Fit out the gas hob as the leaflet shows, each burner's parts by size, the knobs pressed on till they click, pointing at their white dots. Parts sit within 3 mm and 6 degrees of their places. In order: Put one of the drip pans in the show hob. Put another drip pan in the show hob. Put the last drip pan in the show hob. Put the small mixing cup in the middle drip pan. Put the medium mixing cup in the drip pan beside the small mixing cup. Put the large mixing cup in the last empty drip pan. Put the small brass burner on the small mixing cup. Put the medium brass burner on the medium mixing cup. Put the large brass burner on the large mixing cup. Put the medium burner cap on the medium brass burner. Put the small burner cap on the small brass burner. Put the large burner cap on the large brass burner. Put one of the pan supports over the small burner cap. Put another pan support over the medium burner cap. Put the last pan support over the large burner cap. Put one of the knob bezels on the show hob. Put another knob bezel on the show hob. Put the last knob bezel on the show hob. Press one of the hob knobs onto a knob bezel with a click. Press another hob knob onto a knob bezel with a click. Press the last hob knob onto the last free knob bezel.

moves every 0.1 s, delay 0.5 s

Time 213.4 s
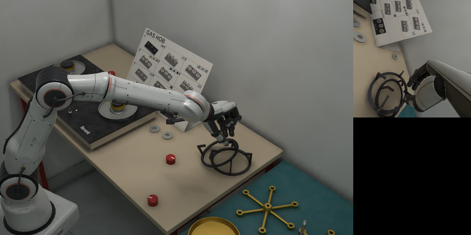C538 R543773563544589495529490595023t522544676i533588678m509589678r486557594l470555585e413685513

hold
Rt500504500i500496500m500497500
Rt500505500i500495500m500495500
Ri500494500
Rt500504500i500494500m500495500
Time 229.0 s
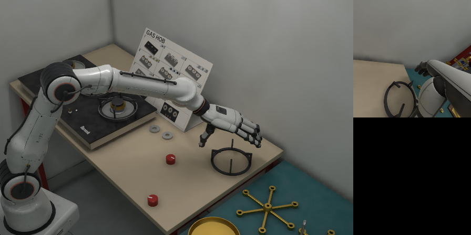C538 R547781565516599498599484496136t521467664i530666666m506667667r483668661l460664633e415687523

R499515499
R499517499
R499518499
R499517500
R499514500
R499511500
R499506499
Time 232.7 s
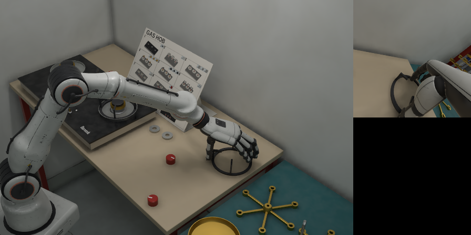C538 R547795565516599498599484496126t522493678i529618679m505663674r482636673l461637651e419690525

R482453513500495500500
R473454519500493501500t497515502
R465458525500491501500
R459466530500489501500
R455475533500488502500m501476504
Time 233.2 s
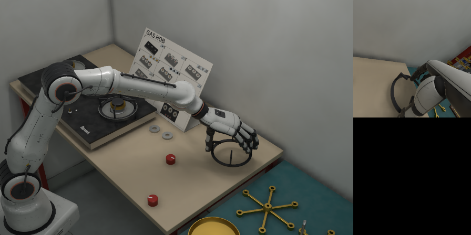C538 R546782566516599499599484497126t522493678i529618679m505663674r482636673l461636651e415688523

R454487533500488502500
R453493535501487502500
R452497535501487502500t499516503m501479504
R452498535500487502500
R452499535500487502500
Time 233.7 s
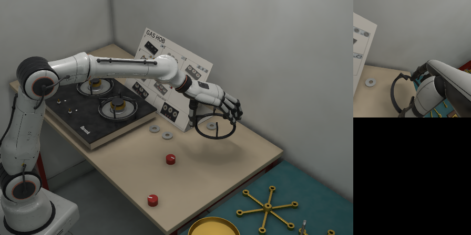C538 R529761579516599501598484513125t521494677i529618679m506662675r482636673l461636651e401681519

R452499536500487503500
R453499535500488503500
R453499535500488502500
R453499535500487502500
R452500535501487502500
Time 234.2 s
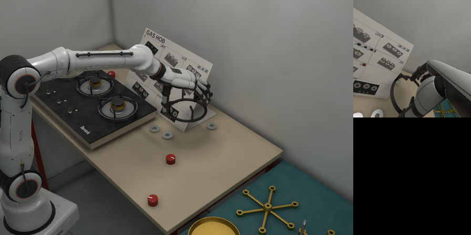C538 R503759598514599504592486536126t521493677i529618679m505662675r482636673l461636651e388677516

R452499536501487502500
R452499536500487502500
R452499536500487502500
R453499535500487502500
R453499535500487502500
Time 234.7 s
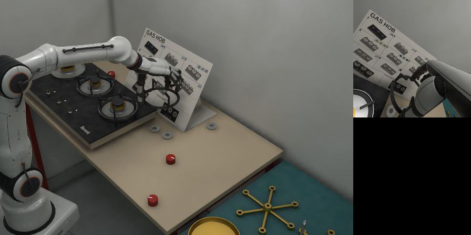C538 R478759618510599505582489556126t521493677i529618679m505662675r482636673l461636651e383676514

R453499535500487502500
R453499535500487502500t500515503
R453499535500487502500
R453499536501487502500
R452498536501487502500
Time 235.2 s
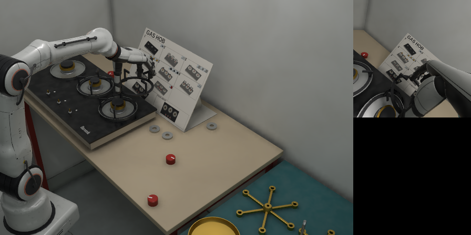C538 R452758638507600506566491575126t521493677i529618679m505662675r482636673l461636651e381676516

R453499535500488502500
R452499535500487502500
R453499535500487501500
R453499535501488501500
R452499536501487501500
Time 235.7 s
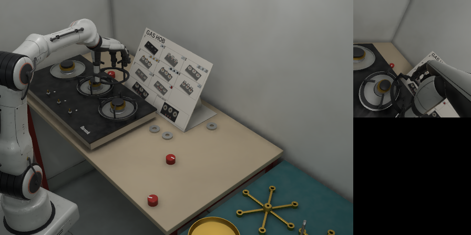C538 R426758658504600505546493588126t522492677i529618679m505662675r482636673l461636651e381678525

R453501535500487501500t498515503m501479504
R455505534500488502500
R457510532501489502500
R464514527501490501500
R470517522501492501500
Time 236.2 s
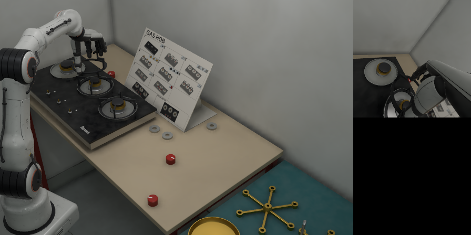C538 R400759677502600504524496597126t522492677i529618679m505662675r482636673l461636651e380682538

R480519515501495501500
R488517509502497501500
R494513505502498501500
R498508502
R499504500
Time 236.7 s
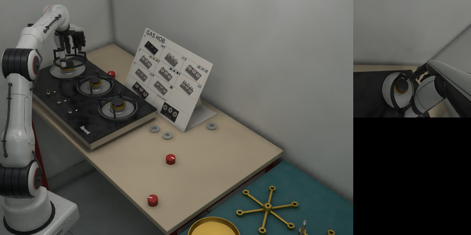C538 R378764695501600502503498600128t521491677i529618679m505663675r482636673l461636651e377691556

R499502499
R500499499
hold
hold
Rt497516503m502478504
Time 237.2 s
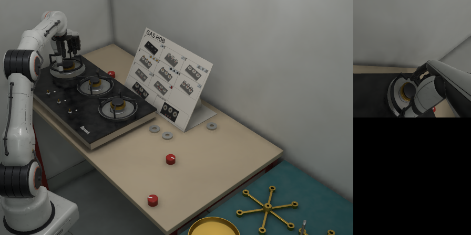C538 R373772699500600503498497600128t521491677i529618679m505663675r482636673l461636651e375696561

hold
R502498498
hold
hold
hold
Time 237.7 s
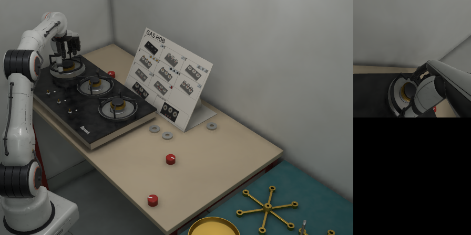C538 R372772699500600503498497600128t521491677i529618679m505663675r482636673l461636651e375696561

R500499498
R500500497499500499500
R500502498
R500503499
R500504499t499515503m501477504
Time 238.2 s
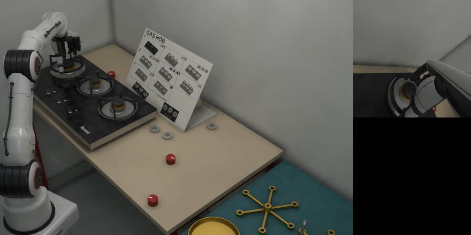C538 R373772699500600503498497600127t520492677i529618679m506663675r482636673l461636651e376696561

R500503500
R500502501
R501501502
R501499503501500500500
R501500501503500499500
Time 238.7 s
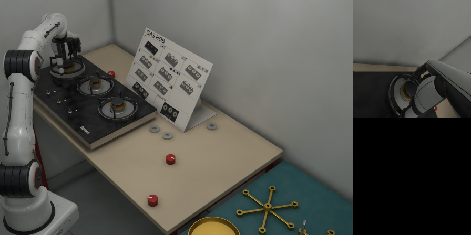C538 R373774699500600502498498600128t520492677i529618679m506663675r482636673l461636651e375696562

R500502497505500499500
R500503495506500500500
R500502495506500500500t500514503m500477504
R500502496505500500500t500516503
R500502496504500500500t500513502m501482503
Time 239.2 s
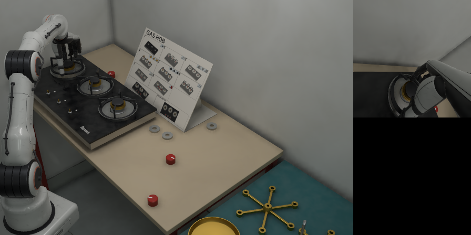C538 R373776700501600503498497600128t521491677i529618679m506663675r482636673l461636651e375697563

Rt499505501m501493502
Rt499498500i500499500m501501500
Rt499497499i500501500m501502499r500502500l500501499
Rt500499499i500502500m501502498r500503500l500502499
Rt499500500i500502500m500501498r500503500l500503499
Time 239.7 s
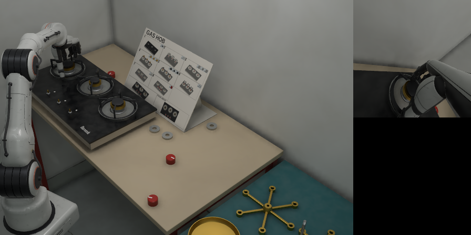C538 R373778699501599513498487599128t522492677i529619679m505663675r482636673l461636651e375693558

Rt500497499i500506500m500501497r500506500l500505498
Rt501487494i500515500m500502494r500514498l500511494
Rt501483491i500527498m500506490r500518494l501510494
Rt505481489i500531491m500508489r501513494l500515490
Rt502485491i500520490m500509488r500513492l500511492
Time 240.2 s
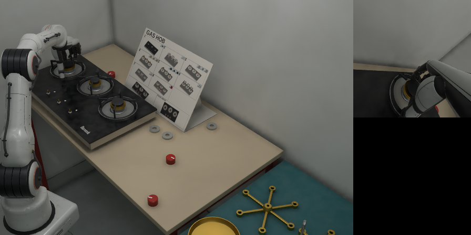C538 R373779699501599513498487599136t521487676i530622678m506667673r482638673l461638650e375693557

Rt498493495i500515491m500504495r500511493
Rt496500499i500510494m500499501l500506496
Rt498503501i500506496m500496504
Rm500495505l499506495
Rm500496504l498506495
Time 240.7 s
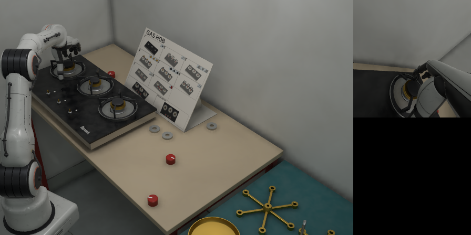C538 R373779699501599513498487599136t524468666i530654674m506674661r482658667l462652643e375693558

Rm500496504
Rm500496503
R500491499m500496503
R501481498
R505472492
